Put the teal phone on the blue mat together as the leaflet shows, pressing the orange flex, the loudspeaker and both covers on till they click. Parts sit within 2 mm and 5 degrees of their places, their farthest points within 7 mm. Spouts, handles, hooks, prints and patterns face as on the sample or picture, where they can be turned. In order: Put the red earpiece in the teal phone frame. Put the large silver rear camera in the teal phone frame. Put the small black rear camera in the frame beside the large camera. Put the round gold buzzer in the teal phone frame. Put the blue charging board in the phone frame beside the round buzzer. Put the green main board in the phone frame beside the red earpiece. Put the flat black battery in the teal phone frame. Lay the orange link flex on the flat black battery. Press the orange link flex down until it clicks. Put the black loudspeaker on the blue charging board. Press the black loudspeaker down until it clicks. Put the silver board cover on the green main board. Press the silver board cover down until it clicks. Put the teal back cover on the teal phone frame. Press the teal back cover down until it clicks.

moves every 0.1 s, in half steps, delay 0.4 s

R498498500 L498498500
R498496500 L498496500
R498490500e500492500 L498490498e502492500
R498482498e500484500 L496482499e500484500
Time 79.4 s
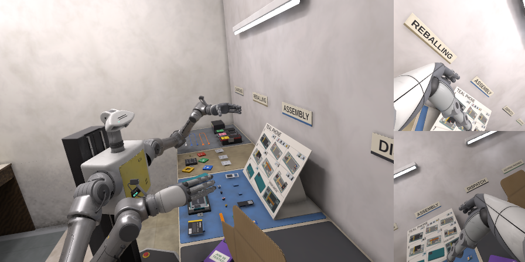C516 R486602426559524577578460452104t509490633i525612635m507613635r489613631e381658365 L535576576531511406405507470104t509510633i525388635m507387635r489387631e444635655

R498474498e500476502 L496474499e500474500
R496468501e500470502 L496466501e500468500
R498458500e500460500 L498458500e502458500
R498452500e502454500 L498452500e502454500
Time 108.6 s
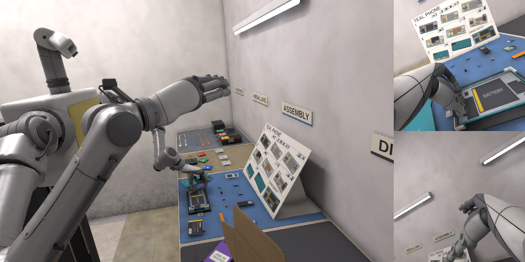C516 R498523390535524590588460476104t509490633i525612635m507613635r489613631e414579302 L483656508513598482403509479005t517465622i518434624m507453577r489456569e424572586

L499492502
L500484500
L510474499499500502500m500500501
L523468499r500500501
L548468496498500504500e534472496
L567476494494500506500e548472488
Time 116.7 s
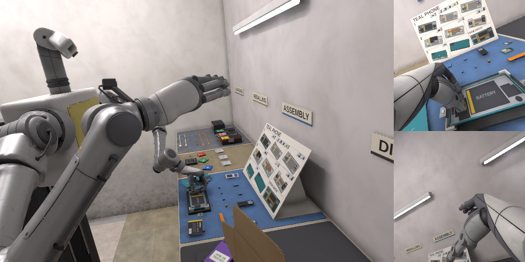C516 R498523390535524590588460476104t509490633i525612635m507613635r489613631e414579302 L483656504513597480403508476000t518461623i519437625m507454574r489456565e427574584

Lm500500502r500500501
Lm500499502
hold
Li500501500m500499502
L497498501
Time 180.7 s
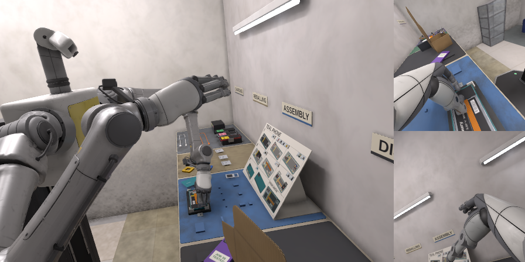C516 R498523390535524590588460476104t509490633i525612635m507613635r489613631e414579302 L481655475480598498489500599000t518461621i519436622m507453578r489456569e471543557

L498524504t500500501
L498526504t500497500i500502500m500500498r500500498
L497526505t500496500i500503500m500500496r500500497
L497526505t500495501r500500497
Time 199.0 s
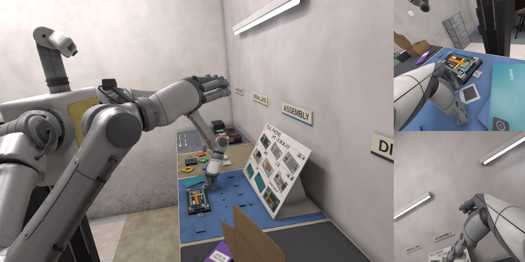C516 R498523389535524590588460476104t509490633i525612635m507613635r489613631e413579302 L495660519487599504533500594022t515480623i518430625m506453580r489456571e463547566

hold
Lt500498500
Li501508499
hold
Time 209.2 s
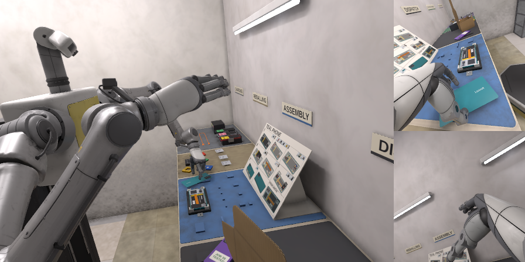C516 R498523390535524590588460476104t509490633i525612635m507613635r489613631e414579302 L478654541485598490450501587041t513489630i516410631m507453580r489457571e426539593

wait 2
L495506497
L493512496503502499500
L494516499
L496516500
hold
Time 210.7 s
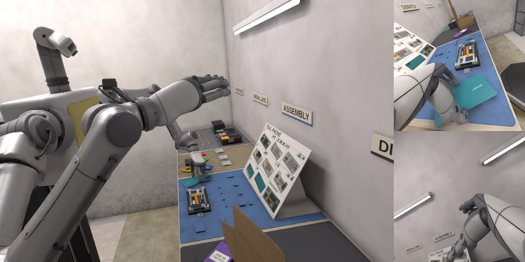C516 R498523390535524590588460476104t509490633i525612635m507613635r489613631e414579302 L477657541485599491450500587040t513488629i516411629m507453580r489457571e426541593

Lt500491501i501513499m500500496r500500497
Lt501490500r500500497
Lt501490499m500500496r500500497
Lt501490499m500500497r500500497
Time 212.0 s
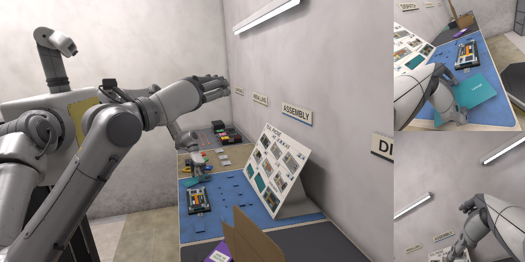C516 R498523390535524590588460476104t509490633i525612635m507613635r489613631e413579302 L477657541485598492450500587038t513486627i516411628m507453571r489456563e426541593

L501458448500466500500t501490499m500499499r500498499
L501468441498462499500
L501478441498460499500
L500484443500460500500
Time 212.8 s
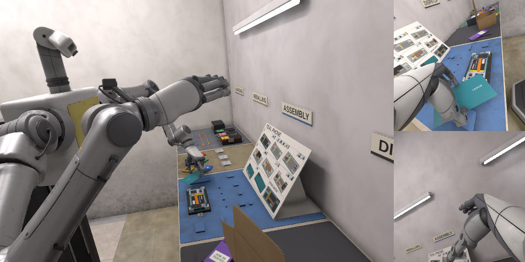C516 R498523390535524590588460476104t509490633i525612635m507613635r489613631e414579302 L478644526489598487423500564039t513487628i516412628m507452568r489453560e419537595

L501500441500460500500
L499504440500462500500
L501508441501462498500
L498514442501462498500
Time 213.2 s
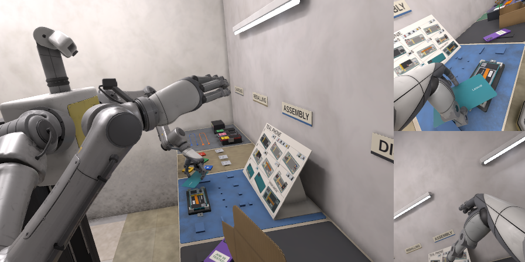C516 R498523390535524590588460476104t509490633i525612635m507613635r489613631e414579302 L478642513493598484409500540039t513487628i515412628m507452568r489453560e419548595

L500520443501462498500
L498530449500466500500
L500538459500474500500
L499534477501484498500
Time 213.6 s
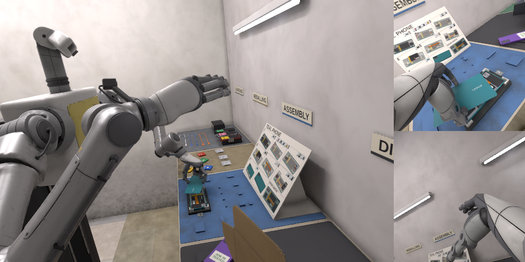C516 R498523390535524590588460476104t509490633i525612635m507613635r489613631e414579302 L479644499499598482400500509039t513487628i515412628m507452568r489453560e424565589

L498524492
L497512501
L499504502
hold
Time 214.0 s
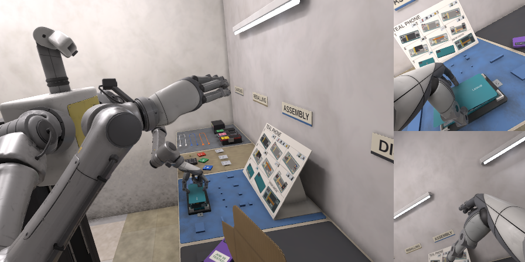C516 R498523390535524590588460476104t509490633i525612635m507613635r489613631e414579302 L479650491502598482400500491039t513487628i516412628m507452568r489453560e427581580

Lt501489498i502510499
hold
hold
L497498501
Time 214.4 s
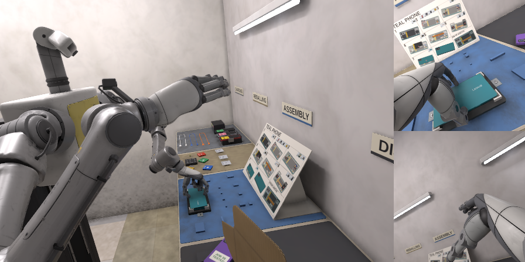C516 R498523390535524590588460476104t509490633i525612635m507613635r489613631e413579302 L479653491503598482401501489039t513487628i516412628m507452568r489453560e426582579

hold
hold
hold
L499500502499500502500
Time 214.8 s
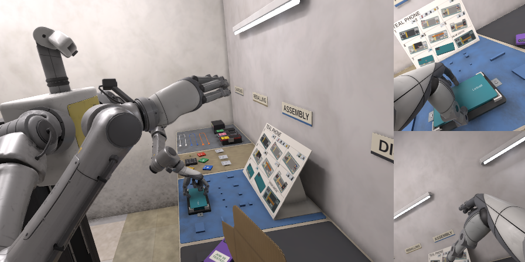C516 R498523390535524590588460476104t509490633i525612635m507613635r489613631e414579302 L479653491503598482401501489039t513486627i517412628m507452568r489453560e426582579

L501502503496500503500
L501504503496500503500
L499504502
L497504501
Lt501492499i500508499
Lt500497500i500503500
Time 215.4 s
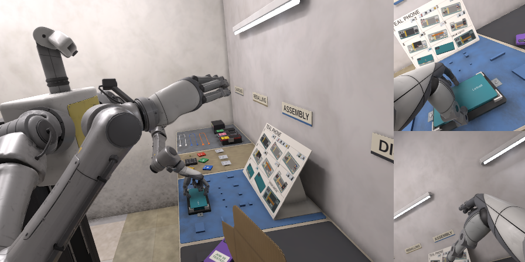C516 R498523390535524590588460476104t509490633i525612635m507613635r489613631e414579302 L479653491501598481401499489039t513486627i517412628m507452568r489453560e426582580

Lt500501500i500500501
Lt500501501i501499501
Li500498502
Lt500501502
Lt500502502
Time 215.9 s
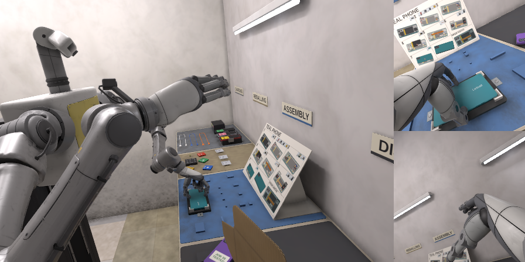C516 R498523390535524590588460476104t509490633i525612635m507613635r489613631e414579302 L479654491501598481401499489039t513487628i517412629m507452568r489453560e426582580

Lt500501501i500497501
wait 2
L499498502t500501500i500496501e509492500
L499492502t501499498i500498500m500501512r500504511
L498492504498500499500t501495495
L497494505497500496500
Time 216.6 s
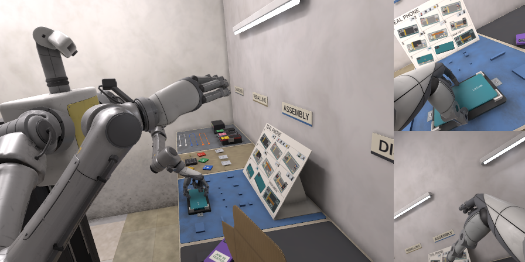C516 R498523390535524590588460476104t509490633i525612635m507613635r489613631e414579302 L479654491501598481401499489040t513488629i517411631m507452568r489453560e426582580

L495496504497500496500t501496495r500500503
Lt501497497
hold
L499502502
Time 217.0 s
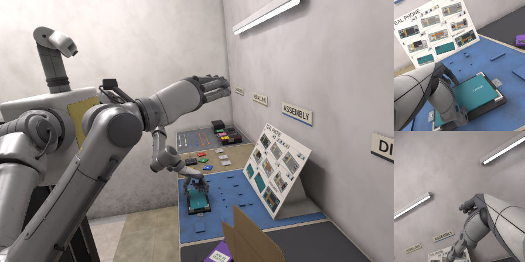C516 R498523390535524590588460476104t509490633i525612635m507613635r489613631e414579302 L479653492502598480401500489037t514484625i517410631m507453579r489457571e426581580

L499510502
L499520502
L497520501t500499500
L496520500
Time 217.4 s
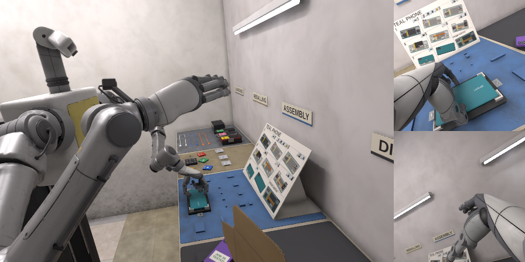C516 R498523390535524590588460476104t509490633i525612635m507613635r489613631e413579302 L479653492503598479401500489034t514481623i517410631m507453580r489457571e425581581

L497524501
L497526501t499501503i499504500
L497530501t499498503i500509499m500500498r500499498
L497530501t499497505m500500496r500500497
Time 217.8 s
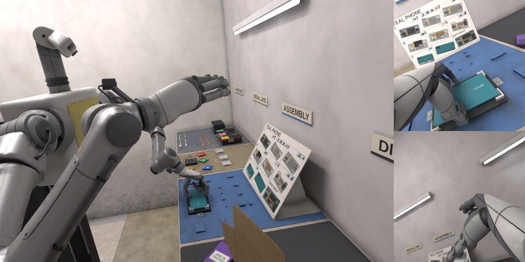C516 R497523390535524590588459476104t509490633i525612635m507613635r489613631e413579302 L479655492504598479401502489034t515481622i517410630m507453580r489457571e424582580

Lt499496505i501512499r500500497
L495530502t499495505i501513499m500500497r500500497
Lt499494505i501514499m500500497r500500497
hold
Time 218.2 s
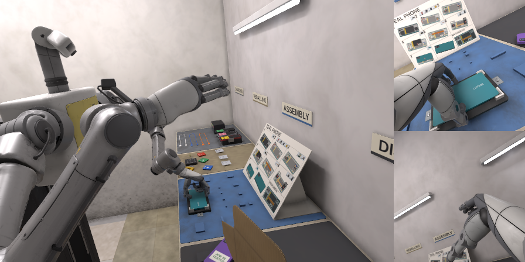C516 R497523389535524590588459476104t509490633i525612635m507613635r489613631e414579303 L479656492502598479401500490036t515482620i516408630m507452578r489456570e425582580

Lt499494504m500500497r500500497
L495522502t499494504m500500497r500499497
L495512502
L495492502t499494504m500500497r500499497e498498504
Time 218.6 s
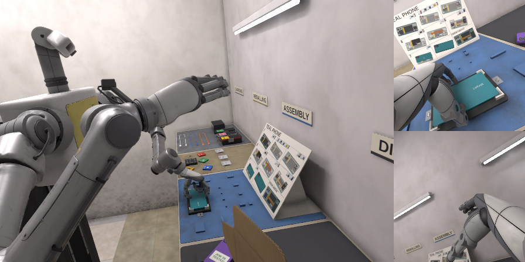C516 R497523389535524590588460476104t509490633i525612635m507613635r489613631e414579303 L479656492501598479401499490036t515482620i516408629m507452574r489456566e425582580

L494468503t500494503e501482510
L494440511497506496500t499500503i501507501m500500501r500500501e498456524
L494416524495512497500t498509507i500498504m500500506r500501506e491424541
L494408545491518500500t497513507i499492504r500503507
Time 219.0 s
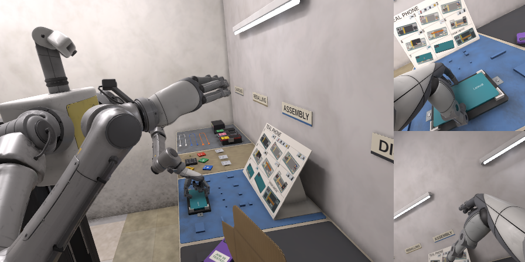C516 R498524389535524590588460476104t509490633i525612635m507613635r489613631e414579302 L479655492501598480401499489031t515479624i516411629m507452571r489455563e425581580

L497410560490524501500t497512506i499490504m500500507r500501506
L500418566488528500500t498509502m500500506r500500505
L499430564488528500500r500499503
L499444556488526500500t500501500
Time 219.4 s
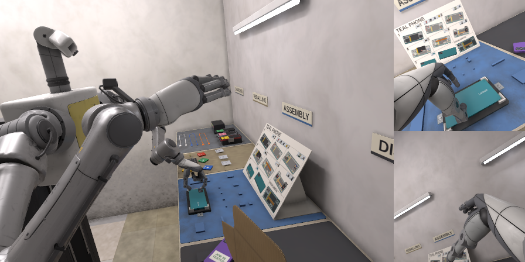C516 R497523390535524590588460476104t509490633i525612635m507613635r489613631e413579302 L479640497501597476400500497036t513485631i516412633m507453575r489457567e423567588

L499456547490520501500
L500472534493514501500
L497482521496508500500
L499492511497504501500
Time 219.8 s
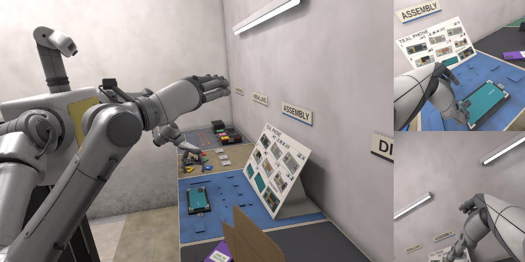C516 R498523390535524590588460476104t509490633i525612635m507613635r489613631e413579302 L479625509495595469401500517047t512493633i516407635m507453580r489457571e413541597

hold
hold
hold
hold
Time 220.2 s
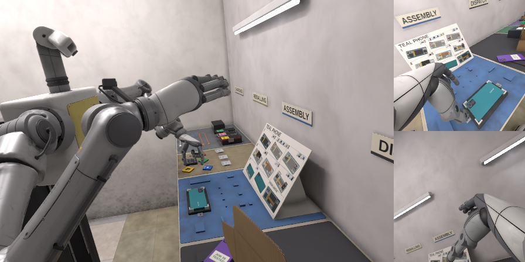C516 R498523390535524590588460476104t509490633i525612635m507613635r489613631e413579302 L479621514492594466403501524046t512492633i516407635m507453580r489457571e409533598

hold
L496500498
L496502498
hold
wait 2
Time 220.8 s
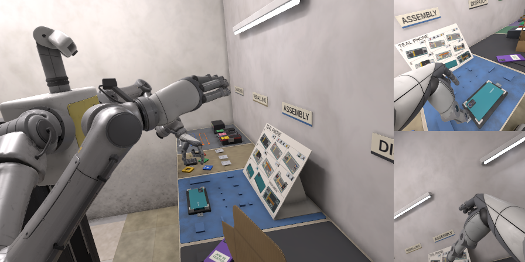C516 R498523390535524590588460476104t509490633i525612635m507613635r489613631e413579302 L479621514492594466403500524046t512492633i516407635m507453580r489457571e409533598

hold
hold
hold
hold
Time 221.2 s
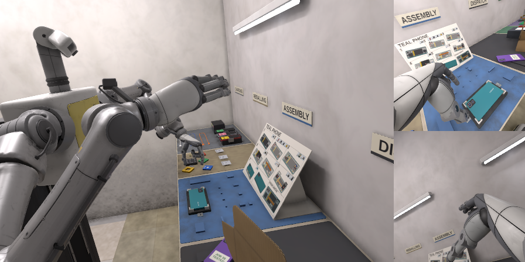C516 R498523390535524590588460476104t509490633i525612635m507613635r489613631e413579302 L479621514492594466403500524046t512492633i516407635m507453580r489457571e409533598

hold
hold
hold
hold
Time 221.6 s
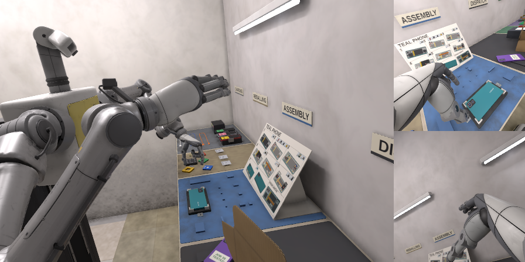C516 R498523390535524590588460476104t509490633i525612635m507613635r489613631e413579302 L479621514492594466403500524046t512492633i516407635m507453580r489457571e409533598

hold
hold
hold
hold
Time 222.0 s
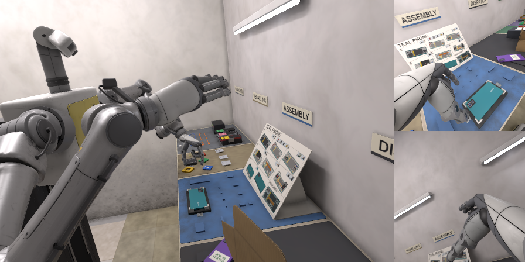C516 R498523390535524590588460476104t509490633i525612635m507613635r489613631e413579302 L479621514492594466403500524046t512492633i516407635m507453580r489457571e409533598

done
